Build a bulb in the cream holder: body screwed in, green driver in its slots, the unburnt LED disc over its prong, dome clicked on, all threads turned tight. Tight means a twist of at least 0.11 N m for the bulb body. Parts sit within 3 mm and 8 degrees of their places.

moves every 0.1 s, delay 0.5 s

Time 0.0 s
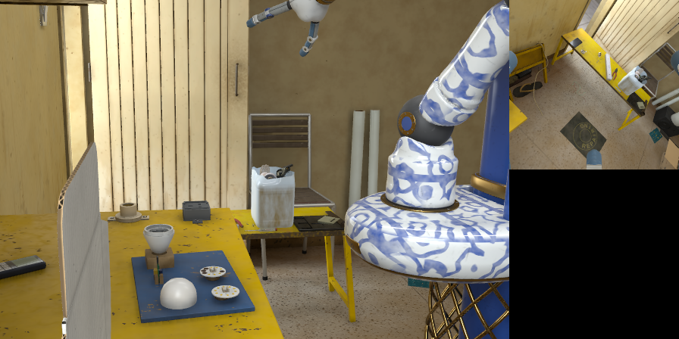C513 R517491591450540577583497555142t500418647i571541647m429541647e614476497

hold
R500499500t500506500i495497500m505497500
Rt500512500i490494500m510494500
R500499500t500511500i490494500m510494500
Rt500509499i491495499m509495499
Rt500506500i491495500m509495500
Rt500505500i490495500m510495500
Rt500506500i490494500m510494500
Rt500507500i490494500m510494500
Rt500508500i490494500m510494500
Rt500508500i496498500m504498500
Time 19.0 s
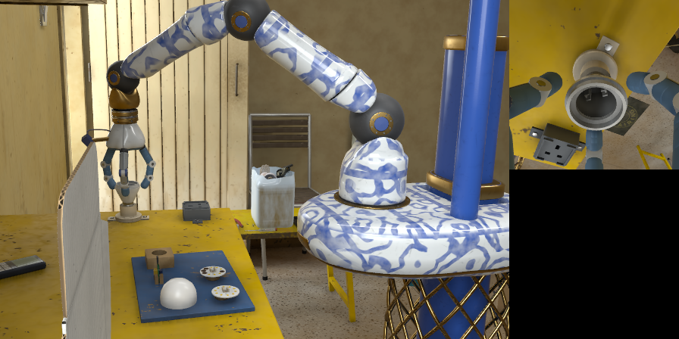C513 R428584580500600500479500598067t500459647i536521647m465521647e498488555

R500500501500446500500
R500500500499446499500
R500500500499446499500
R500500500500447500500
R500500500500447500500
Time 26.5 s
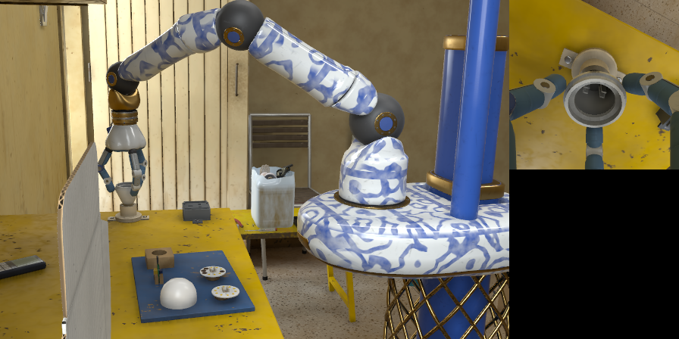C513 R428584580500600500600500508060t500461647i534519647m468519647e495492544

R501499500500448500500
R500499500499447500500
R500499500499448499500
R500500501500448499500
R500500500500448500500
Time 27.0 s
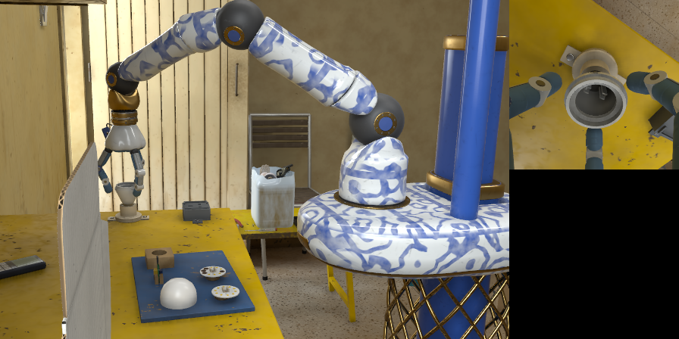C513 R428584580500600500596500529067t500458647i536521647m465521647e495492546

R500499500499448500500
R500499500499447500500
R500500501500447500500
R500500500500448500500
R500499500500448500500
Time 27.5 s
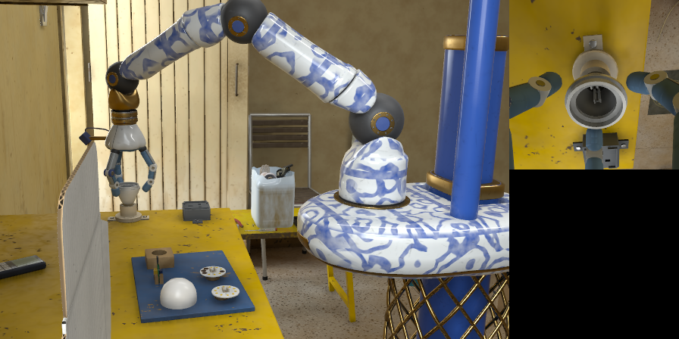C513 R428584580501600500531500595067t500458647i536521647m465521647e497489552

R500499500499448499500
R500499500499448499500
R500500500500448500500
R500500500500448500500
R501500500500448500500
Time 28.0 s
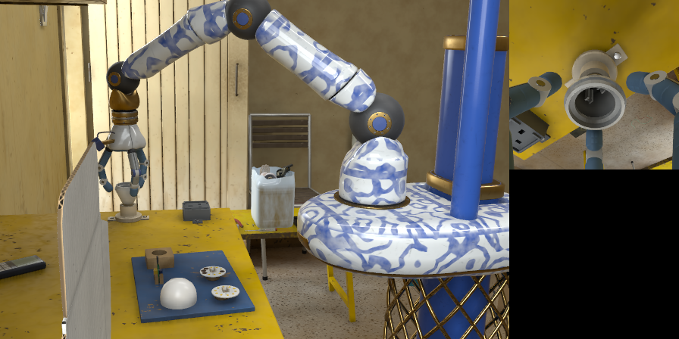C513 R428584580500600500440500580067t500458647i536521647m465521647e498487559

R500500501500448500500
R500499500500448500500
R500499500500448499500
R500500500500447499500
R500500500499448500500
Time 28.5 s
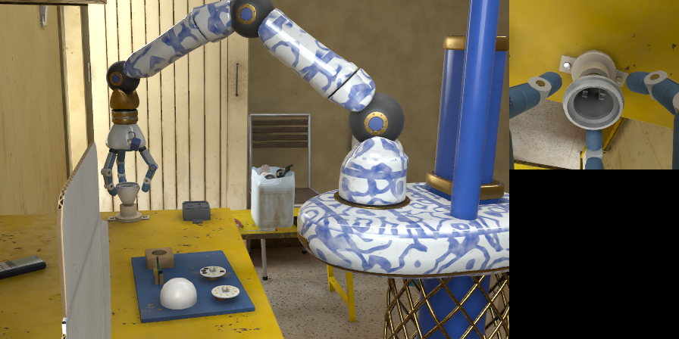C513 R428584580500600500400500496067t500458647i536521647m465521647e500487565

R500500500499448500500
R501499500500447500500
R500499500500447500500
R500500500500453500500
R500500500500463500500
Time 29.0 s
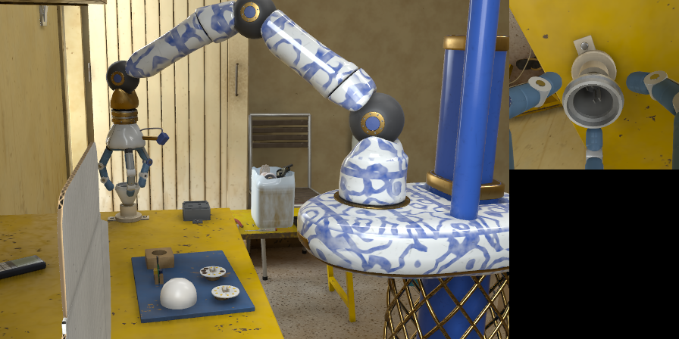C513 R428584581500600500447500415067t500458647i536521647m465521647e501487572

R500500500500475500500
R500500500500489500500
R500500500500497500500
hold
hold
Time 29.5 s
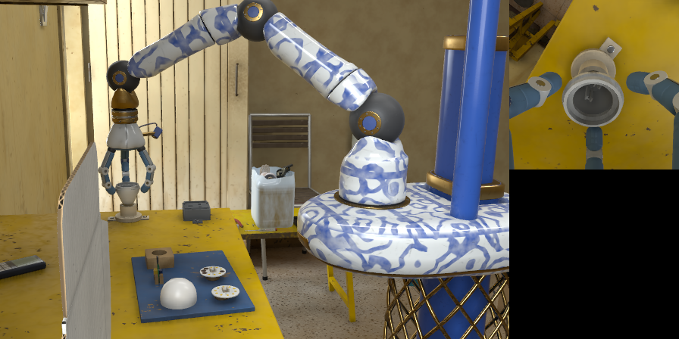C513 R428584580500600500536500407067t500458647i536521647m464521647e503489578

Rt500505500i495497500m504497500
hold
Rt500505500i495497500m505497500
Rt500505500i495497500m505497500
Rt500505500i495497500m505497500
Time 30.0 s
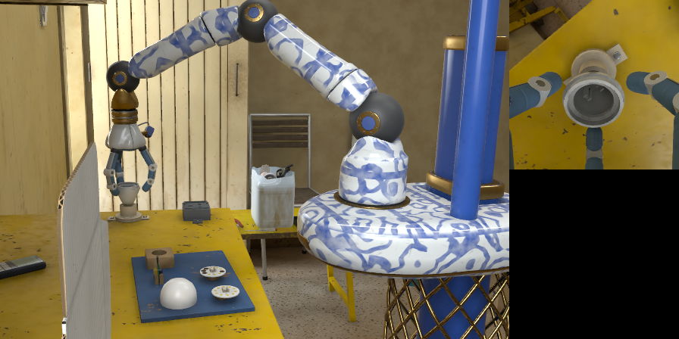C513 R428584580500600500557500418067t500458647i536521647m464521647e503489580

Rt500500499i499499500m505497500
Rt500504499i495497498m504498499
Rt500510497i488493495m511494496
Rt500515496i481489493m517490493
Rt500516495i481489492m518490492
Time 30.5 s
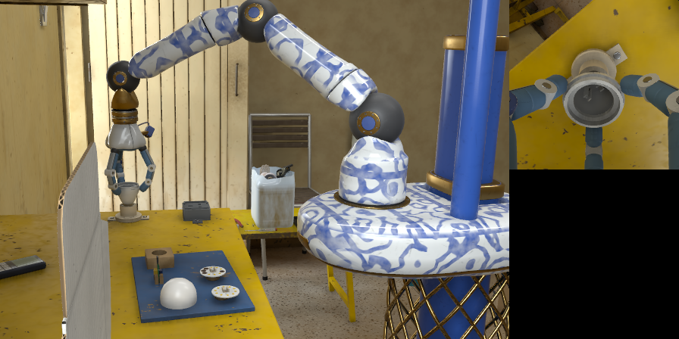C513 R428584580500600500557500418054t500464647i530518647m470517647e503489580

R500499500500512500500
R500499500500534500500
R500499500500550500500
R501499500500554500500
R501499500500555500500
R501499500500555500500
R501499500500555500500
R501499499500555500500
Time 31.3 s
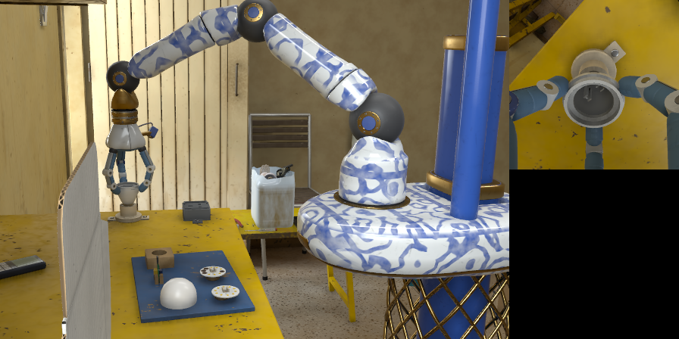C513 R428584581500600500537500407050t500466646i529517646m472516646e502489578

R501499499500555500500
R501499499500555500500e498499490
R501499499500555500500
R501499499500555500500
R501499499500555500500i482488493m519488492
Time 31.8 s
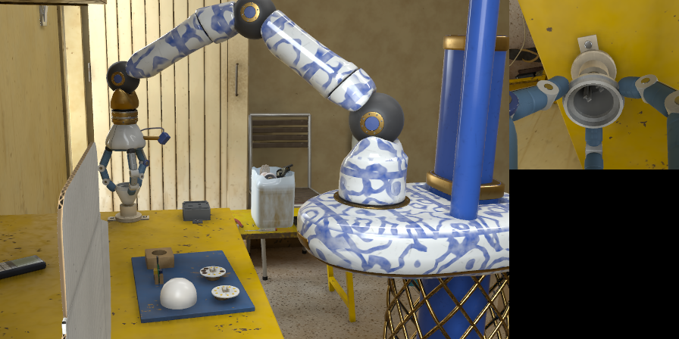C513 R428584581500600499441500419050t500466646i528517646m472516646e501487571

R501499499500555500500
R501499499500555500500
R500499498501555500500
R500499498501555500500
R501499498500555500500
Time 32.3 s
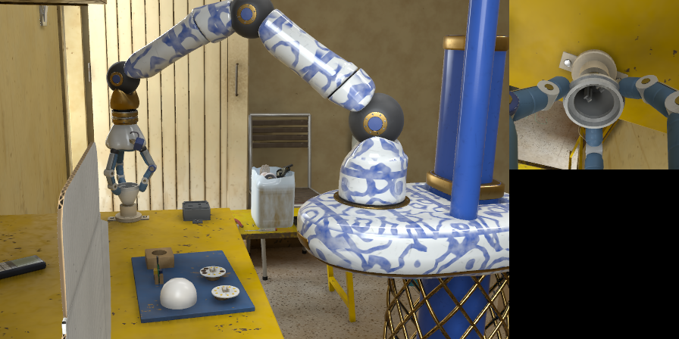C513 R428584581500600499400500507050t500467646i528517646m471517646e500487565

R501499499500555500500
R500499499500555500500
R500499498501555500500
R500499498501555500500
R500499498501555501500
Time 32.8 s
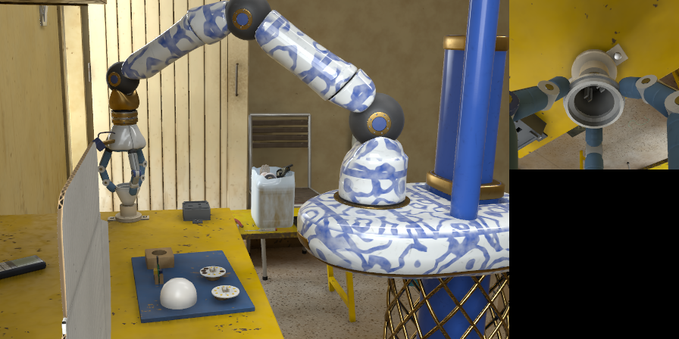C513 R428584581501600500454500589050t500467646i528518646m471517646e498488558

R501499499500555501500
R501499499500550500500
R500499499500540500500
R500498499500526500500t500514496m515487493
R500499499500513500500i478492492m514485493
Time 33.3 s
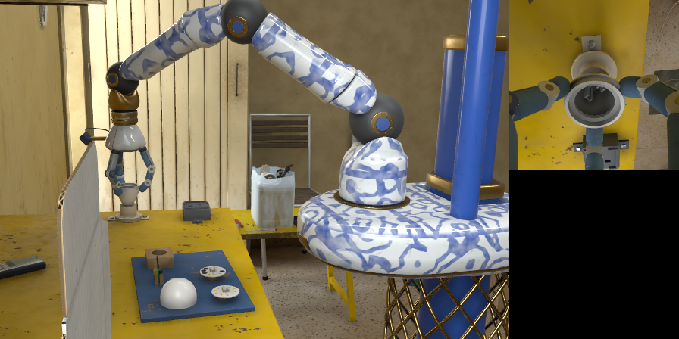C513 R428584581501600500551500586050t500467646i529518647m472517646e496490551

Ri476496492m512483493
hold
Ri474498492m511481493
Rt500511498i479495494m512486495
Rt500497503i492502501m499494502
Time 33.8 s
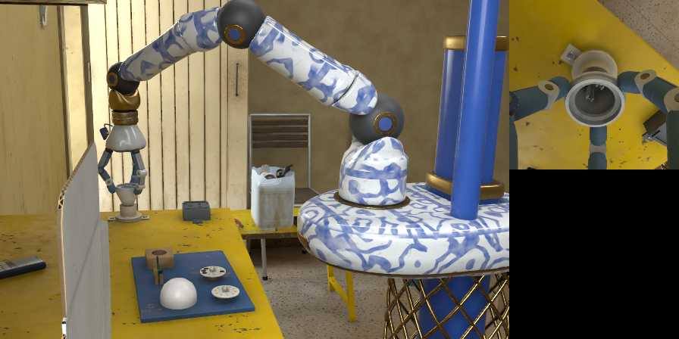C513 R428584581500600499597500525051t500467646i532513647m475520646e495492546

Rt500475505i517514505m475506505
Rt500461502i530521502m466516503
Rt500460497i534523498m463520498
Rt500477496i523516495
Rt500489497i513509496m486508496
Rt500495499
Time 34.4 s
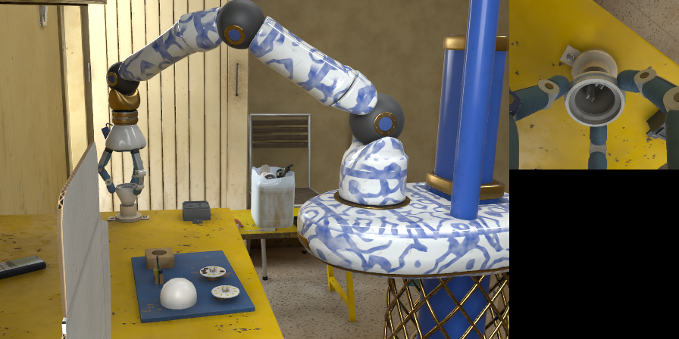C513 R428584581500600500597500523054t500464649i533514648m473520648e495492545

Rt500497499
hold
R501495500t500507500i495497500m504498500
R501487499t500513500i490494500m509495500
R503482492500498503500i491495499m509494499
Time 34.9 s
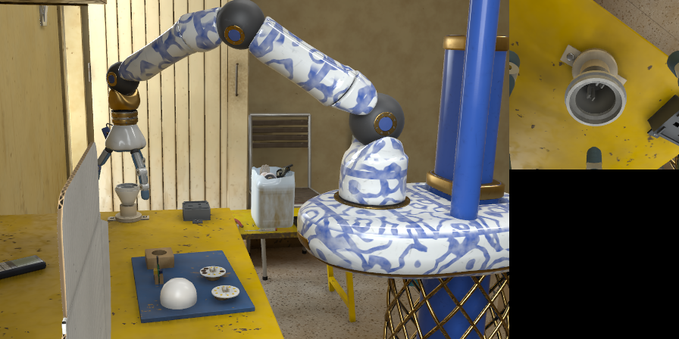C513 R428584580500600500598500522142t500419647i570540647m431540647e495492545

R506482482501495509500t500509499i491495499m509495499
R510486473501493513500t500506499i491495499m509495499
R512489467501492515500t500505500i490494500m510494500
R513492465502491515500t500506500i489494500m511494500
R514494462503490514500t500507500i489494500m511494500
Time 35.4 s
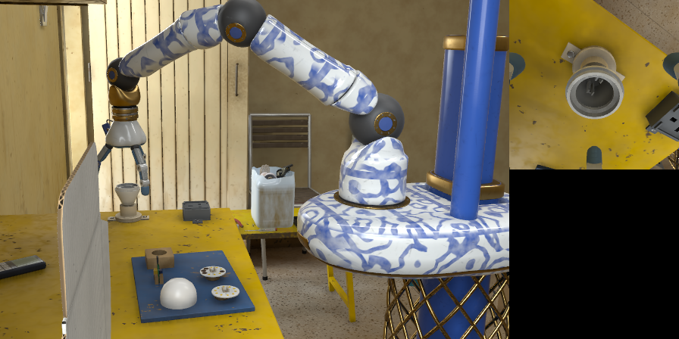C513 R429581580500600500598500522130t500427647i563536647m437537647e496491545

R515495461503488513500t500508500i489494500m511494500
R515495460503487511500t500508500i489494498m511494498
R514496459503485509500t500508500i490494493m510494493
R513497458504483506500t500509500i490494490m510494490
R513498460504483503500t500509500i489494489m511494489
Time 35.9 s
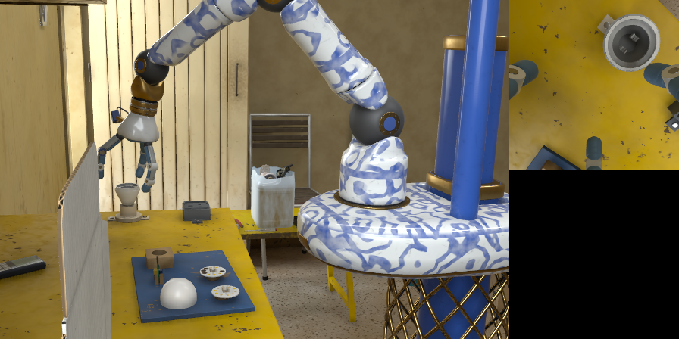C513 R434575564475597500591523536100t500438647i549528646m452528646e512474538

R513499462504483501500t500511495i490494493m510494493
R512500463504482500500t500512490i491495496m509494496
R512501463504482499500t500512488i492495499m508495499
R513503461504483497500t500512491
R513504459504484494500t500509496i495497500m505497500
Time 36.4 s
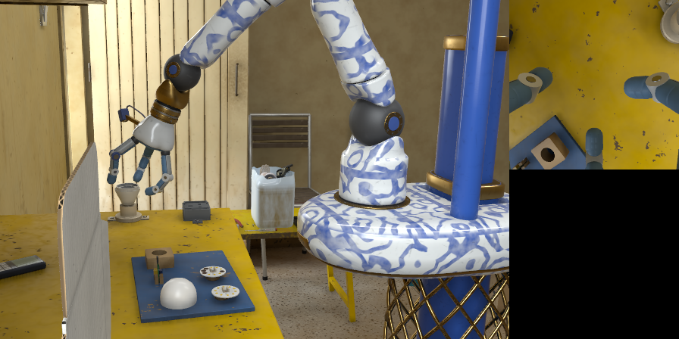C513 R442573543459591497573534560065t500451647i531518638m469518638e528464536

R513506457505485492500t500507498
R513509456505486490500t500505499
R513511457505488488500t500504500
R512513458505490486500t500503500
R511513461505491486500t500503499i496498498m504498498
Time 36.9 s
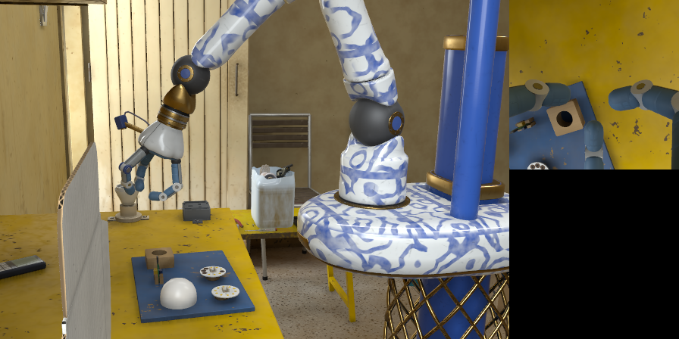C513 R449574523463592492550527582033t500470634i519511633m481511633e533463532

R511513464504492487500t500502500i500500499m500500499
R509510471503494489500t500502499i498499498m502499498
R506507479502496491500t500502501i502501501m498501501
R504504488501497495500
R502502495t500501500
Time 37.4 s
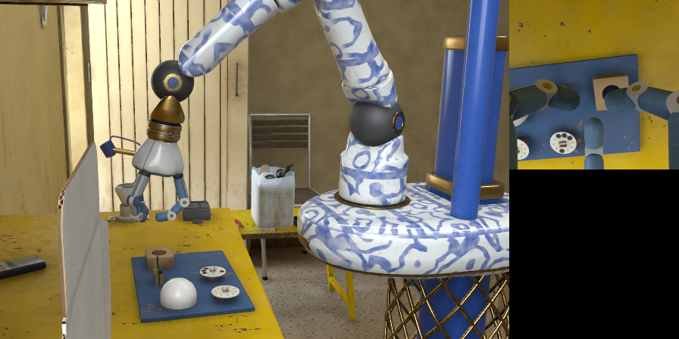C513 R457579500485599495534510594024t500478633i516510633m484509633e531468520

hold
hold
hold
R501509501
R502518501500499499500
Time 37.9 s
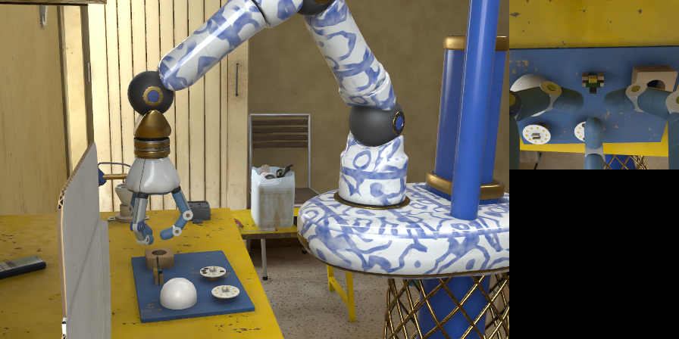C513 R461584489500600500526500597022t500481633i516509632m484509632e525476511

R501521501
R500518501
R501511501
hold
R500500500
hold
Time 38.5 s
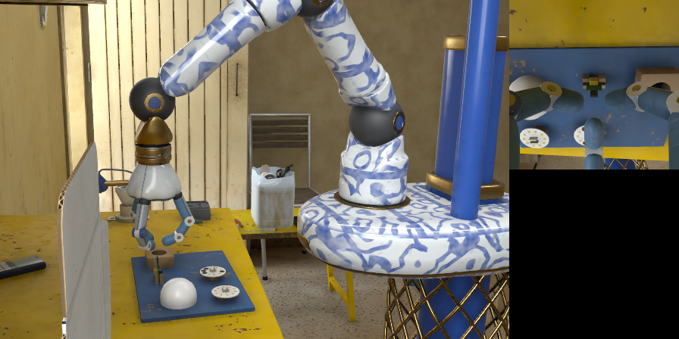C513 R462587489501600500525500597022t500481632i517510633m484509633e524478510

R500500500t500503500i498499500m503499500
Rt500505500i496497500m504498500
Ri496497500m505497500
Rt500504500i495497500m504497500
Rt500504501i495498500m505497500
Ri495498500m505497500
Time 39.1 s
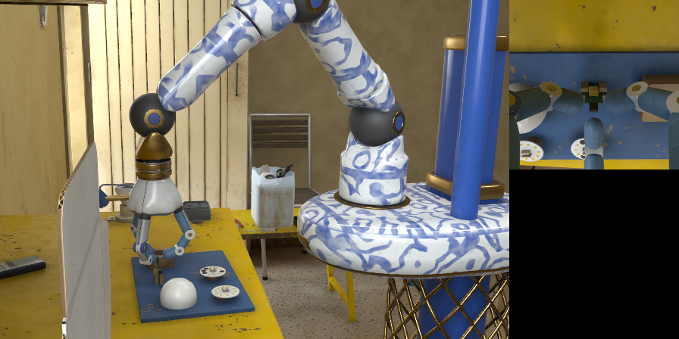C513 R462592489501600500525500597022t500481632i517510633m484509633e522480509

Rt500504500i495497500m505497500
Rt500505500i495497500m505497500
Rt500505500i500500499m501500500
Rt500501498i497498497m503498497
R500499500t500502496i495497495m506496494
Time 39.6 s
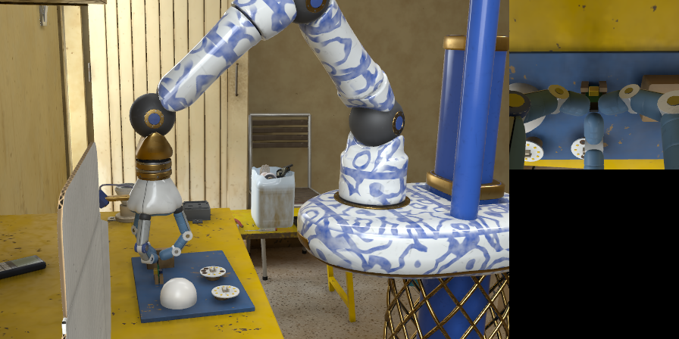C513 R462592489501600500525500597009t500488633i511506633m489506633e522480509

R500492500t500502497
R499483501500500501500
R498471506500500503500t500504498i494498497
R496464513499500505500t500503498m506497496
R493465524497500510500
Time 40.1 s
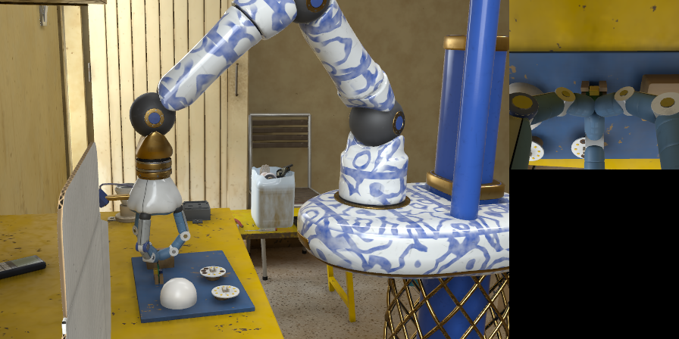C513 R462592489501600499525500597001t500492633i508505633m493505634e522480509

R490470536496500514500
R488474543496501516500
R486477545496501516500
R485481546497501514500
R485485549499501512500
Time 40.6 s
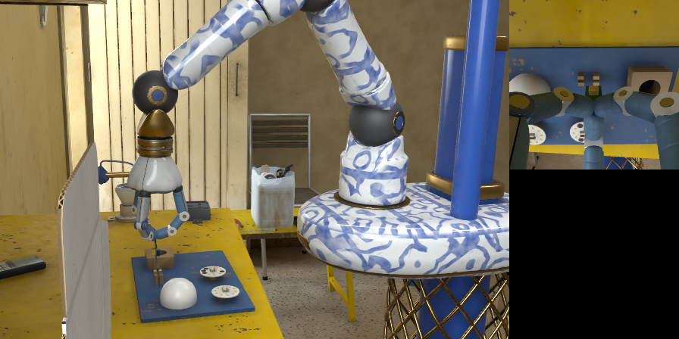C513 R461581491497600499525502597001t500491632i507504633m493504633e527474513

R484489550501502509500
R484493550502502507500
R483497549503502504500
R483499550504503501500
R483501550504503497500
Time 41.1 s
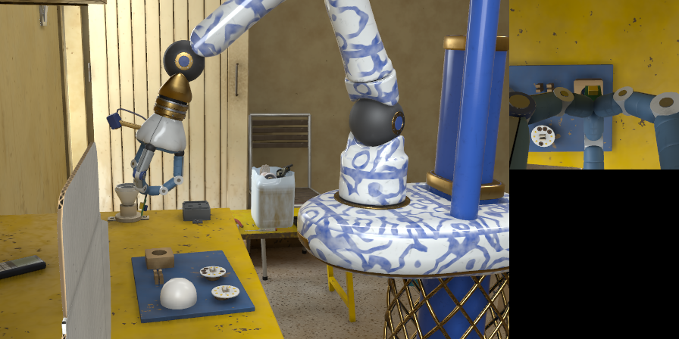C513 R453568513470595491524517596001t500491632i507504633m493504633e537462530

R482502551503502495500
R482504551502501492500
R482505550502501488500
R482506548501501485500
R483507546501501483500i493499496
